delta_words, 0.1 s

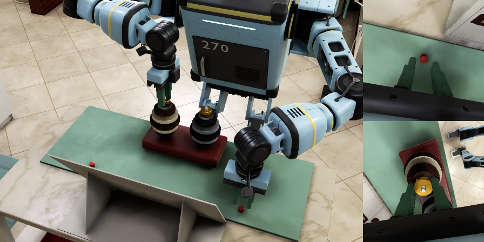R -51 771 1012, 0 100 1, 46 -1 89, 29. L 165 911 737, -2 100 -1, -93 -1 36, 28. Camera 1819, 0 65 76, 100 0 0

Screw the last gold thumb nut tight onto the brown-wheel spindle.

R away 1 cw 25 tipleft 1 close 10 L right 0
